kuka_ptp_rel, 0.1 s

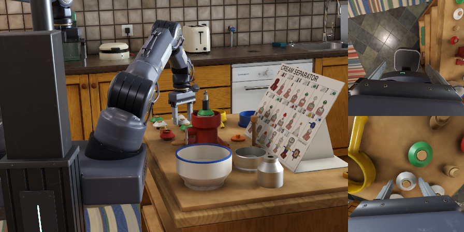R joints 8 62 -13 52 -9 62 127, 627 -344 824, -1 0 -100, -68 73 0, 69. L joints -36 17 1 95 -17 80 42, 374 50 1107, 0 0 -100, 0 -100 0, 110. Torso joints 508. Base. Camera -1197 -342 1328, 97 2 -26, 1 -100 -4

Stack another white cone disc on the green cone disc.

R: PTP_REL {A1 -0.02, A2 0.04, A3 -0.01, A4 0.05, A5 0.01, A6 -0.08, A7 0.03}
